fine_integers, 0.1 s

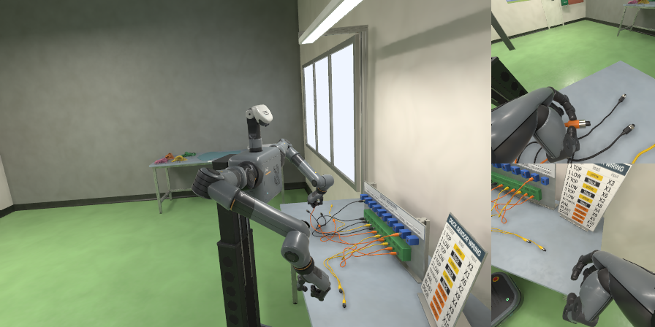R 424 -450 194, -38 17 -91, 89 34 -31, 12, tips 18 26 107, 26 66 109, 6 44 75, -13 40 67. L 207 497 130, 10 47 -88, 93 27 25, 0, tips 15 -34 107, 25 -56 109, 6 -44 64, -13 -42 57. Base. Camera 686 -1325 849, -46 86 -22, 89 45 -9
42404,-44965,19403,-15986,-22014,1179,1218,1757,2627,10745,2573,6626,10856,560,4363,7506,-1311,4038,6686,20653,49718,12976,-16547,-23476,-6754,0,1522,-3359,10697,2474,-5582,10868,560,-4435,6390,-1343,-4168,5732,0,0,0

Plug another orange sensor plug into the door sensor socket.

42418,-44980,19375,-15985,-22011,1177,1253,1752,2633,10744,2572,6667,10855,560,4372,7433,-1309,4037,6763,23883,45529,14475,-16627,-23413,-6949,0,1852,-4435,10189,2375,-4487,10170,560,-4451,6364,-1340,-4233,5662,-5,1,-1
